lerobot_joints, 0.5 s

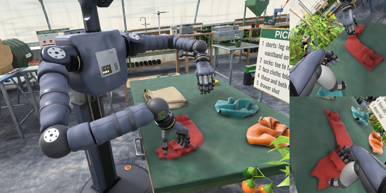R joints 50 33 -62 100 72 -70 -27, 477 -59 842, -1 -10 -99, 14 99 -10, 71, tips 15 6 125, 21 98 123, 4 87 125, -13 86 122, -29 91 109. L joints 56 80 -60 117 101 -51 -27, 457 273 964, 5 -7 -100, -56 83 -9, 61, tips 15 -9 124, 21 -85 125, 4 -85 125, -13 -85 122, -27 -87 109. Torso joints 686. Base. Camera 794 -590 1317, -58 72 -38, 80 60 -9
{"right_j1.pos": 50.1, "right_j2.pos": 33.3, "right_j3.pos": -61.8, "right_j4.pos": 100.5, "right_j5.pos": 71.9, "right_j6.pos": -70.5, "right_j7.pos": -27.1, "right_grip.pos": 74, "right_thumb_x.pos": 14.7, "right_thumb_y.pos": 6.0, "right_thumb_z.pos": 124.7, "right_index_x.pos": 20.7, "right_index_y.pos": 97.7, "right_index_z.pos": 123.2, "right_middle_x.pos": 4.3, "right_middle_y.pos": 87.1, "right_middle_z.pos": 125.4, "right_ring_x.pos": -12.8, "right_ring_y.pos": 85.9, "right_ring_z.pos": 122.2, "right_little_x.pos": -28.8, "right_little_y.pos": 90.5, "right_little_z.pos": 108.9, "left_j1.pos": 56.1, "left_j2.pos": 79.7, "left_j3.pos": -59.8, "left_j4.pos": 116.9, "left_j5.pos": 100.8, "left_j6.pos": -50.8, "left_j7.pos": -26.5, "left_grip.pos": 63, "left_thumb_x.pos": 15.0, "left_thumb_y.pos": -8.8, "left_thumb_z.pos": 124.2, "left_index_x.pos": 21.0, "left_index_y.pos": -84.8, "left_index_z.pos": 125.5, "left_middle_x.pos": 4.2, "left_middle_y.pos": -84.6, "left_middle_z.pos": 125.4, "left_ring_x.pos": -12.6, "left_ring_y.pos": -85.0, "left_ring_z.pos": 121.7, "left_little_x.pos": -27.4, "left_little_y.pos": -86.7, "left_little_z.pos": 108.9, "t1.pos": 686.4, "forward.pos": 0.0, "left.pos": 0.0, "turn_left.pos": 0.0}

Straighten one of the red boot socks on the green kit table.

{"right_j1.pos": 47.0, "right_j2.pos": 36.3, "right_j3.pos": -59.3, "right_j4.pos": 101.2, "right_j5.pos": 75.5, "right_j6.pos": -66.2, "right_j7.pos": -31.5, "right_grip.pos": 84, "right_thumb_x.pos": 14.7, "right_thumb_y.pos": 1.2, "right_thumb_z.pos": 124.5, "right_index_x.pos": 21.4, "right_index_y.pos": 93.1, "right_index_z.pos": 125.3, "right_middle_x.pos": 3.2, "right_middle_y.pos": 99.7, "right_middle_z.pos": 123.8, "right_ring_x.pos": -12.7, "right_ring_y.pos": 93.3, "right_ring_z.pos": 121.9, "right_little_x.pos": -27.8, "right_little_y.pos": 94.5, "right_little_z.pos": 107.9, "left_j1.pos": 56.1, "left_j2.pos": 79.7, "left_j3.pos": -59.8, "left_j4.pos": 116.9, "left_j5.pos": 100.8, "left_j6.pos": -50.9, "left_j7.pos": -26.5, "left_grip.pos": 64, "left_thumb_x.pos": 15.1, "left_thumb_y.pos": -8.9, "left_thumb_z.pos": 124.3, "left_index_x.pos": 21.4, "left_index_y.pos": -85.1, "left_index_z.pos": 125.4, "left_middle_x.pos": 4.0, "left_middle_y.pos": -84.9, "left_middle_z.pos": 124.9, "left_ring_x.pos": -12.9, "left_ring_y.pos": -85.2, "left_ring_z.pos": 122.1, "left_little_x.pos": -27.3, "left_little_y.pos": -86.7, "left_little_z.pos": 108.8, "t1.pos": 686.3, "forward.pos": 0.0, "left.pos": 0.0, "turn_left.pos": 0.0}
